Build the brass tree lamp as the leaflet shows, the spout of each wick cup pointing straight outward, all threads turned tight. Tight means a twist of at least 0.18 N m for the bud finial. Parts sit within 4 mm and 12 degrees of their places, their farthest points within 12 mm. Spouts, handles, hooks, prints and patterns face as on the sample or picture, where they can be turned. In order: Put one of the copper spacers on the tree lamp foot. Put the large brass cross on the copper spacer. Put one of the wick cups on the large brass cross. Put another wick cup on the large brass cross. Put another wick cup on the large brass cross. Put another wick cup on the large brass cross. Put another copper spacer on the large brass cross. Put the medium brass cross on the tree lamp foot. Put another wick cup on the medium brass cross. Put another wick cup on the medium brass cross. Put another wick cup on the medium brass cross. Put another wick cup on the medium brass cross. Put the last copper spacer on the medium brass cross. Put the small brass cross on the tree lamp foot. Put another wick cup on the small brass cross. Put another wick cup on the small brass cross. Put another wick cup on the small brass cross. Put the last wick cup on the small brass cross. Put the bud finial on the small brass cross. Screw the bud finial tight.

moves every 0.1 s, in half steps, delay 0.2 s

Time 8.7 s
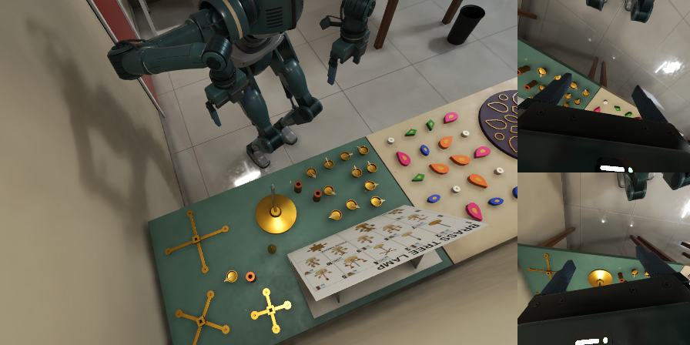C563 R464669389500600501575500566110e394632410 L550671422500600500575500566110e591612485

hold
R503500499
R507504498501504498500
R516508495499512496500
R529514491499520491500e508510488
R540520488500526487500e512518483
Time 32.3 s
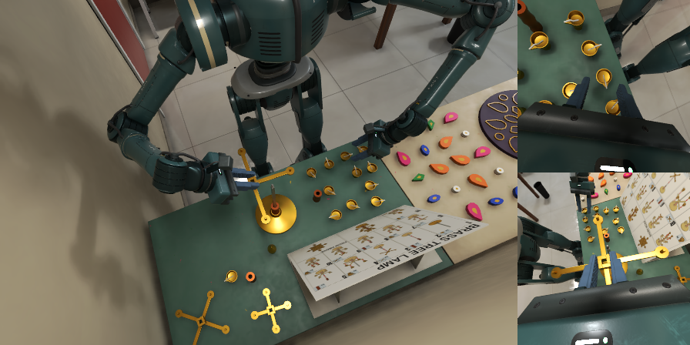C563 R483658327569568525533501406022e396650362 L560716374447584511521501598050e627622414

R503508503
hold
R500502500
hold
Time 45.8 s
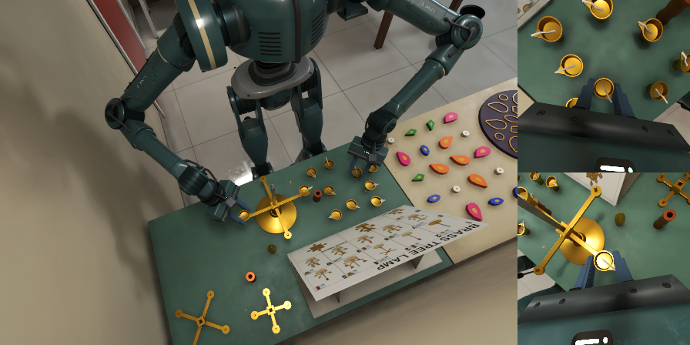C563 R470705317551584482464501407032e388652379 L561726358480593468415500552032e624642421

L442450495500496500500e488498468
R498498499 L411456493500494500500e472512446
R489480501 L393460491500492500500e455526432
R481460500500498500500 L389464490500492500500e444532428
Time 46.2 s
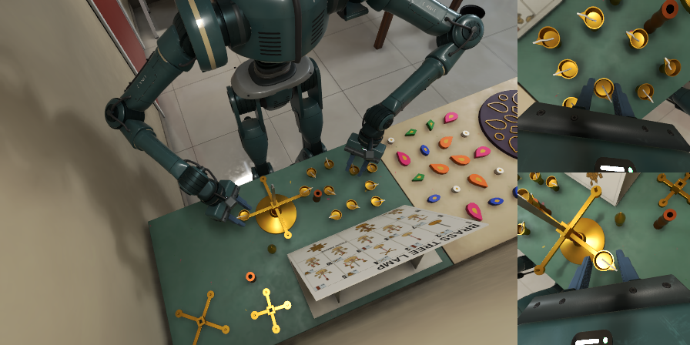C563 R470704317551584482464501407044e388652379 L553718357480593468414499551032e621642415

R481452487500496500500 L389466492500492500500e434532427
R485462470500492500497 L389466492500492500500e427530429
R491480453500490500500 L391466492500492500500e418526430
R495498439500488500500 L391466492500494500500e411520432
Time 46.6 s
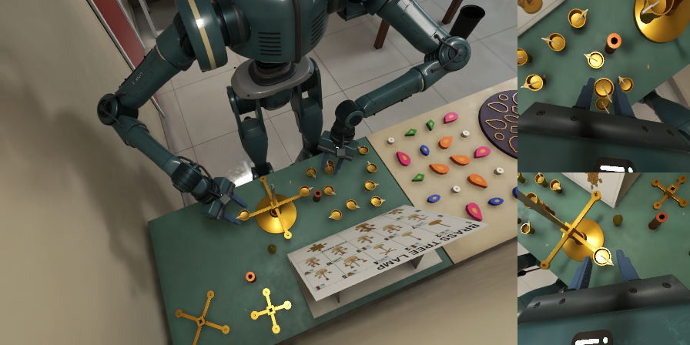C563 R467697316551584483466501406044e385647377 L531711356482593467411500546032e608649400

R497516421500484500500 L389466492499494502500e403516437
R497530404500482500500 L391466491499492502500
R499538396500480500500 L391468491500492500500
R499544398498480499500 L397470492500494500500
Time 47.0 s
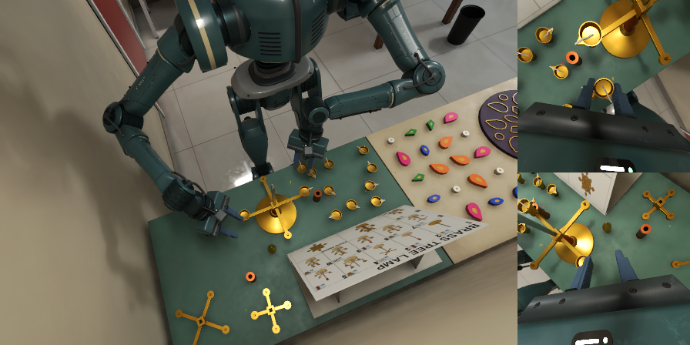C563 R465698301553584488476501403041e395653367 L508703354484593466409499541032e588653387

R500544407498482499500 L413476494500494500500
R501546422500484500500 L434484495
R507540448499490502500 L455492495
R510534472499494502500 L472500497499498502500
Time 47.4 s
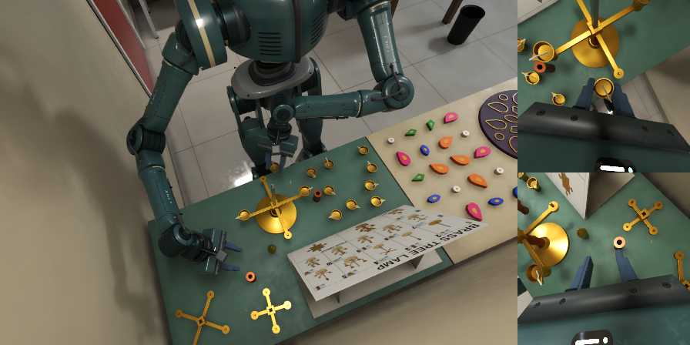C563 R465706281555583495489501401041e412657353 L488698353486593465407500536032e569653380

R508526490 L486504497
R506518496 L494506498
R503510499 L499506497
R503506499
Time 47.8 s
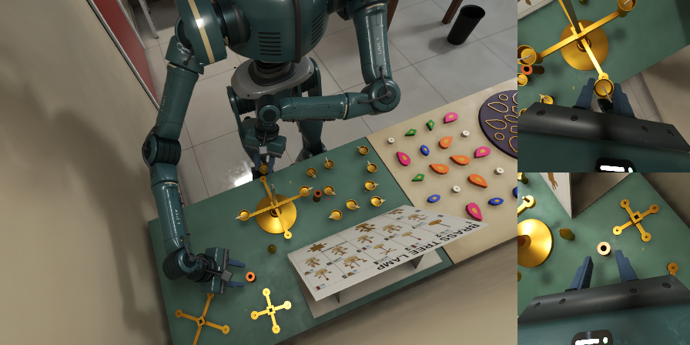C563 R467713276555583498494501400041e419657349 L483698352486593465406499535032e565653380

hold
hold
R500500500
L500500500
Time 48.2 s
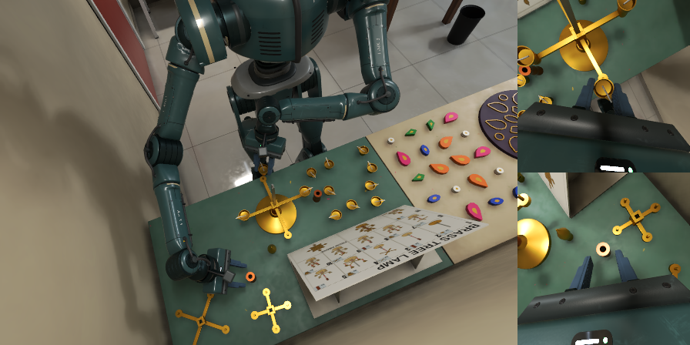C563 R468714276555583497493501400041e419657349 L483699352486593465407499535032e565654380

hold
L497502490
L495504484501498498500
L495506484
L496510488
L497514495
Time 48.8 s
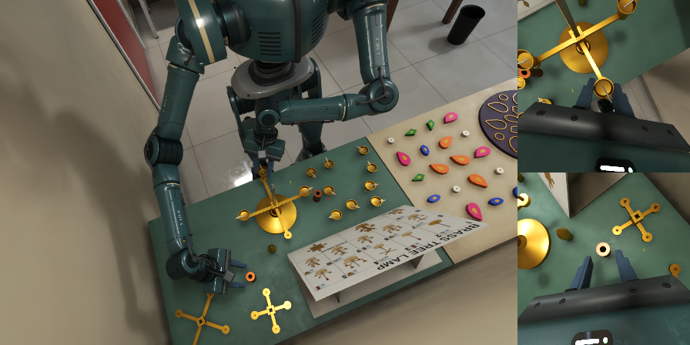C563 R468714276555583497493501400041e419657349 L482699350487593465406500535032e564653380

L498516499
L500516500
L500514500
L502512501
